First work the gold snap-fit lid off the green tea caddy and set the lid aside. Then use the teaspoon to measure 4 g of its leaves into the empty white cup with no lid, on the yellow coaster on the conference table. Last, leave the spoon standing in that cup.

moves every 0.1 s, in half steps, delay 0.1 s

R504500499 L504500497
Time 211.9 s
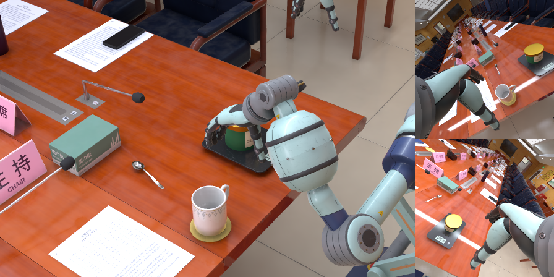C539 R558714635499600500422500562096t515488623i521606624m504606625r487607622e635678679 L507736538500600500578500438096t515512623i521394624m504394625r487393622e561745476

Lt500501499i500498499
R502498498 Lt500508497i500491496m500495498r500498499
Lt499515492i500485491m500486492r500491495
Lt501520487i500479486m500484489r500485490
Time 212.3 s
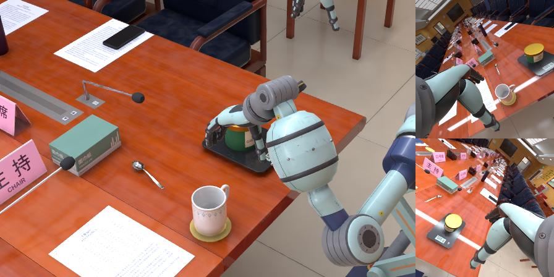C539 R558714635499600500422500562096t515488623i521606624m504606625r487607622e635678679 L507736538500600500578500438096t515516622i521392623m504391624r487392621e562745476

Lt502518486i500483486m500484488r500483488
Lt500510490m500491492
Lt499506494i500495495m500492493r500492494
Lr500494495
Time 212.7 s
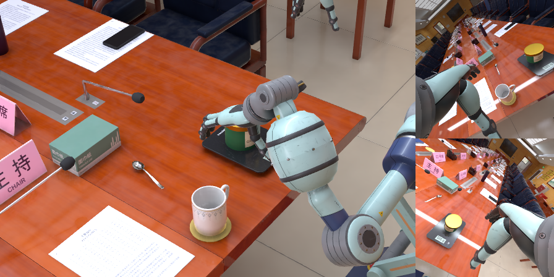C539 R558714635499600500422500562096t515488623i521606624m504606625r487607622e635678679 L507736538500600500578500438096t516536607i521372608m504374611r487374609e562745476

hold
Rt500499499i500502499
Rt500492497i500509496m500505498r500503499
Rt498485492i500517491m500513492r500510495
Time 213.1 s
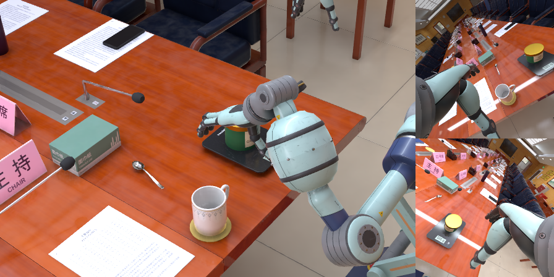C539 R558714635499600500422500562096t515488623i521606624m504606625r487607622e635678679 L507736538500600500578500438096t515536607i521370607m504370608r487369605e562745476

Rt499480487i500522484m500519487r500514491
Rt500483487i500518487m500518486r500520485
Rt500490491i500511489
Rt501495495i500505495m500506495r500510491
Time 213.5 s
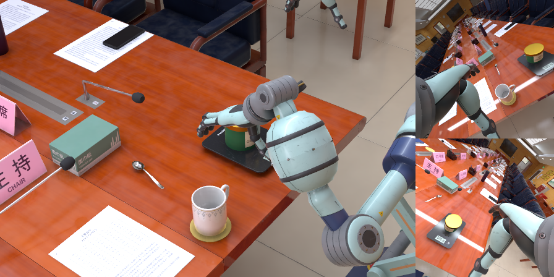C539 R558714635499600500422500562096t514468611i521625612m504624614r487621613e635678679 L507736538500600500578500438096t515536607i521370607m504370608r487369605e562745476

hold
Ri500500499
Rt500500499
L502498502
L501500506502502500500
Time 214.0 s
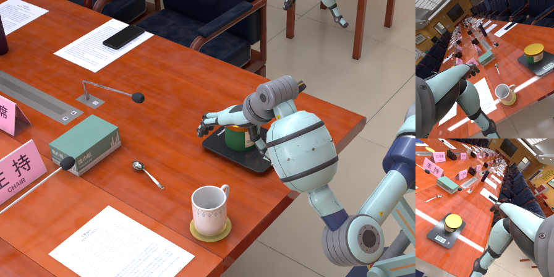C539 R558714635499600500422500562096t515463606i521630607m504630609r487631604e635678679 L507736538500600500578500438096t515536607i521370607m504370608r487369605e562745476

L502504512504504499500
L501506518506506499500
L499508522508506501500
L500508528508508501500e487490508
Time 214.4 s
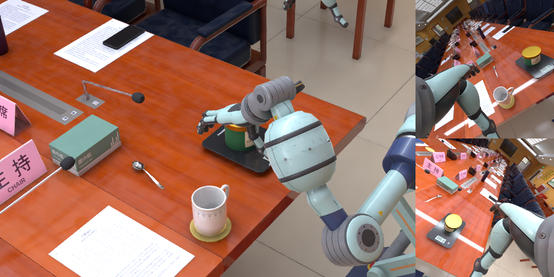C539 R558714635499600500422500562096t515464606i521630607m504630609r487631604e635678679 L507737542501600503576501435096t515536607i521370607m504370608r487369605e561745476

L501510534510510498500
L502512538512510498500
L503514542514510498500e491488505
L505514546516512498500e489490508
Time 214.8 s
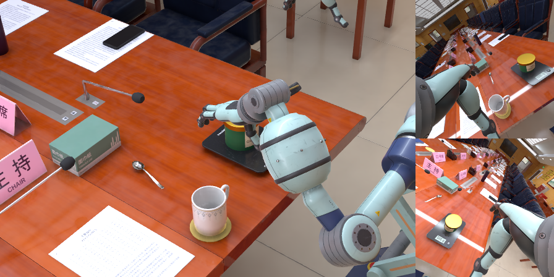C539 R558714635499600500422500562096t515464606i521630607m504630609r487631604e635678679 L506740551502599510572505430096t515536607i521370607m504370608r487369605e560746477

L506514552516512498500e487490508
L509516555518512497500e487490508
L511514557519514495500e487490508
L514514561521514495500e485484508
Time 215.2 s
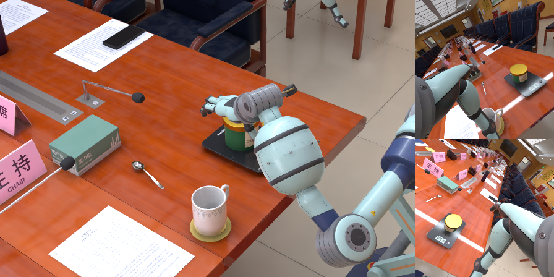C539 R558715635499600500422500562096t515464606i521630607m504630609r487631604e635678679 L507743562506598521566512426096t515536607i521370607m504370608r487369605e559749479

L516514562523512492500e485486508
L518516562525512492500e485490510
L520512564527512492500e485488510
L524514563527510490500e486494512
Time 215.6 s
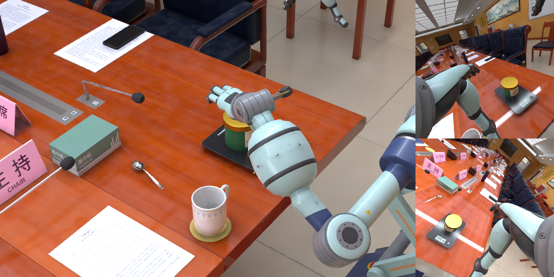C539 R558714635499600500422500562096t515464606i521630607m504630609r487631604e635678679 L510747579515592537558522422096t515536607i521370607m504370608r487369605e557751481

L526512561526508488500
L526512561526508488500
L525512559528506487500e482498517
L523510555528504485500e482494515
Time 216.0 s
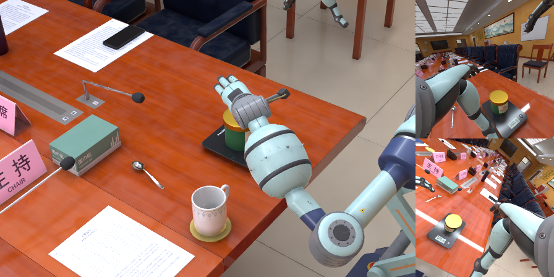C539 R558714635499600500422500562096t515464606i521630607m504630609r487631604e635678679 L515749594526581553556532424096t515536606i521370607m504370608r487369605e555753483

L520510550526502484500e480494517
L520510548526500484500e481498519
L517510546526498484500e479502523
L515510544525494482500e478514530
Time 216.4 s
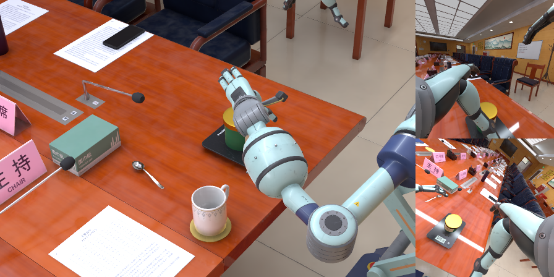C539 R558714635499600500422500562096t515464606i521630607m504630609r487631604e635678679 L520751607536565567559539430096t515536606i521370607m504370608r487369605e553749485

L513510543524492482500e479524532
L510514539522492482500e479526532
L507516533519492481500e479524534
L504518528517490481500e482524529
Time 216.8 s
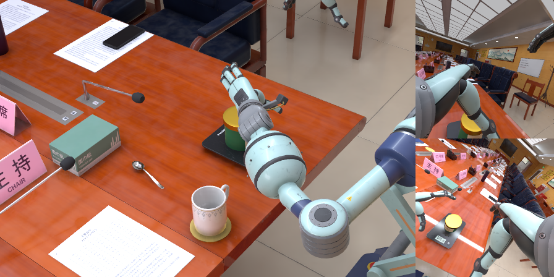C539 R558715635499600500422500562096t515464606i521630607m504630609r487631604e635678679 L522753618541547578569541440096t515536606i521370607m504370608r487369605e550749488

L502522524517486481500e483522531
L499526522515486481500e481516531
L495528517512484484500
L492532511508482485500
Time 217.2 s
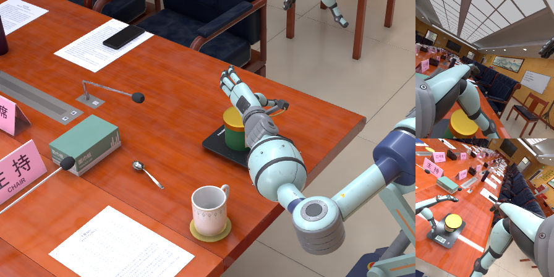C539 R558714635499600500422500562096t515464606i521630607m504630609r487631604e635678679 L522757625538532587579537451096t515536606i521370607m504370608r487369605e547750491

L493534507505482483500e484510527
L491534505506482485500e482504527
R504498497 L490536502504482487500e482504527
L490538498502482488500e484506527
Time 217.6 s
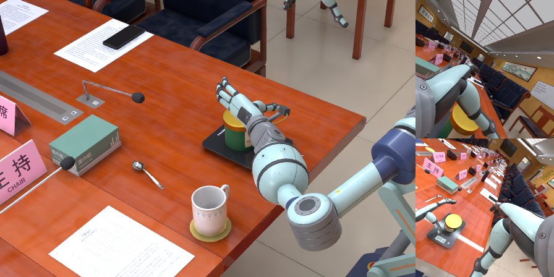C539 R558714635499600500422500562096t515464606i521630607m504630609r487631604e635678679 L519765627529524593589528465096t515536606i521370607m504370608r487369605e546750494

L489538496500482488500e486508525
L489536494500482490500e486506525
L491538491499484492500e487508522
L490534487497484492500e487504522
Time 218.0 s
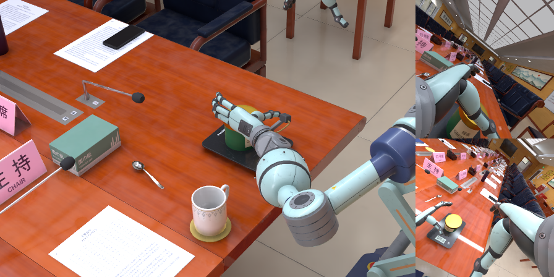C539 R558714635499600500422500562096t515464606i521630607m504630609r487631604e635678679 L516773627518521596595520477096t515536606i521370607m504370608r487369605e544749496

L492534487497484492500e487502520
L492530487497486494500e489504518
L492526487497488496500e489506520
L494524485497488496500e490504516
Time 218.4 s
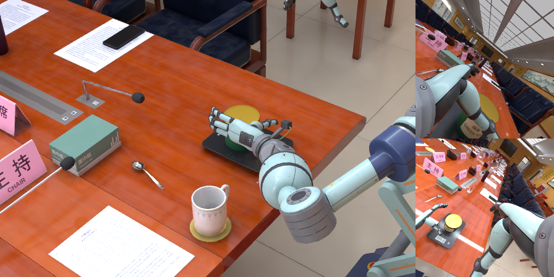C539 R558714635499600500422500562096t515464606i521630607m504630609r487631604e635678679 L513781625509523597598515488096t515536606i521370607m504370608r487369605e543748497

L496522486495488497500e490504516
L496518488495490497500e491506518
L496514490498494498500e491506518
L499510492498496500500e491504518
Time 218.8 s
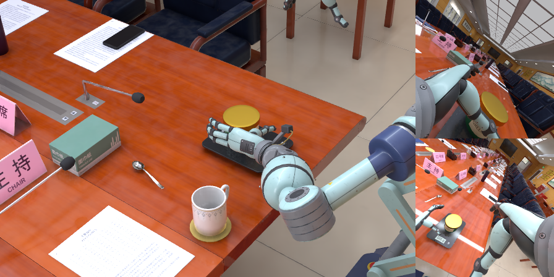C539 R558714635499600500422500562096t515464606i521630607m504630609r487631604e635678679 L511785622502525597599512495096t515536606i521370607m504370608r487369605e542748498

L499506494500496500500
L501502496
hold
hold
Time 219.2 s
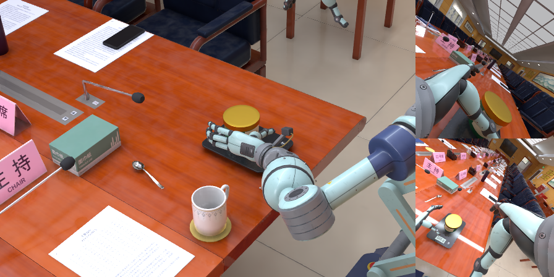C539 R558714635499600500422500562096t515464606i521630607m504630609r487631604e635678679 L511787621500525597599512497096t515536606i521370607m504370608r487369605e542748498

hold
hold
L504498497
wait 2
R500502498r500500501 L502502500r500501500
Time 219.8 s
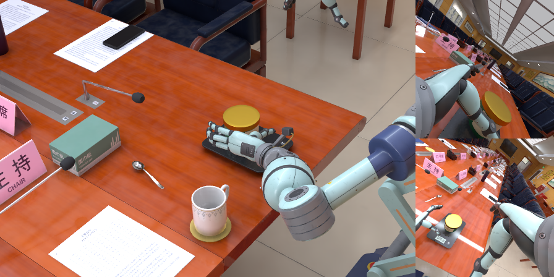C539 R558714635499600500422500562096t515464606i521630607m504630609r487631604e635678679 L511787621500525597599512497096t515536606i521370607m504370608r487369605e542748498

R486524498500496500500t500504504i500496504m500496504r500496504 L502520514t500496504i500504504m500504504r500504504
R467548499500492500500t500507507i500493507m500495505r500493507 L505542530t500493506i500507506m500507506r500507506
R454566503500488500500t500509508i500493506m500495504r500494505 L504556540t500490508i500510508m500510508r500510508
R448576502500486500500t500503503i500495504m500494504r500494504 L503556542t500489507i500511508m500511508r500511508
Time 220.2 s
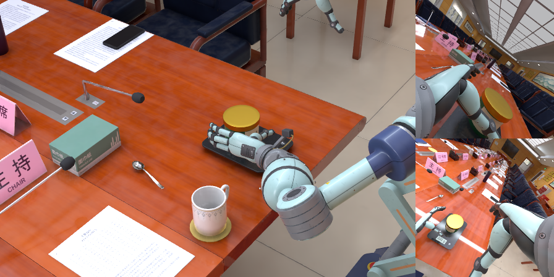C539 R554720635500600500420500560096t515467609i521627610m504627612r487628608e632681679 L511791624500525597599512497096t515533610i521374610m504373611r487373608e541751502

R447578500500486500500t500501501i500496503m500495504r500496503 L503542542t500492506i500510508m500510508r500510507
R449576500500488502500t500501500m500496503 L504526538t500494504i500505504m500504504r500504503
R449576500500488502500t500502501 L504516536t500496502i500504502m500504502r500503502
R447578500500486500500 L504510536t500496502i500504502m500504502r500503502e486514553
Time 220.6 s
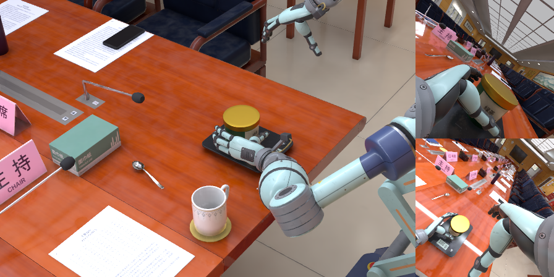C539 R542737636500600500414500552096t515471613i521621615m504621616r487622612e625691680 L512801634500525597599512497096t515522618i521385619m504385620r487385616e539759512

R446578502500486500500i500497502m500498501 L503504522t500495503i500507504m500507504r500507504e490510540
R448578502500486502500t500498499i500499500m501500500 L501500508t500493504i500509505m500509504r500509504
R449576500500488502500t500499500m500499500 L502500498t500493504i500511504m500511503r500511503
R449576500500488502500t500501501i500502499m500501500e463578484 Lt500491503i500501500m500511501r500511502
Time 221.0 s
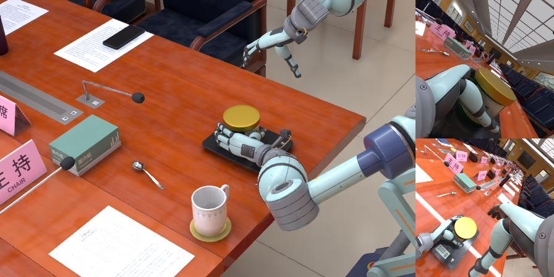C539 R529755637500600500409500542096t515473614i521618617m504620617r487621613e618703678 L512803639500525597599512497096t515516621i521391623m504391624r487391620e537761517

R447576500500486502500t500502501e463602484 Lt500501499m500510500r500510501
R448576502498486500500i500501500m500501500e466608479 Lm500505500r500506500
R454570503498490500500e474586474 Lm500506500r500505500
R464556502500492502500 Lt500495502i500502501m500501501r500499500
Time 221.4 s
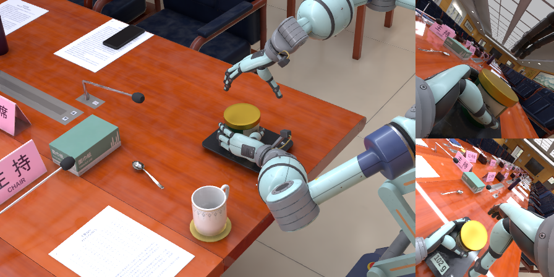C539 R517772637501600500405501532096t515474615i521620616m504621617r487621613e611720675 L512803639499525597599512497096t515513622i521393623m504403625r488403622e537761517

R482530499500494502500 L504496497500500500500t500482504i500509502m500504500
Lt501471505i500515504m500506500
L502498500t501473503i500514503m500509499
Lt501471503i499518504m500520499r500501500
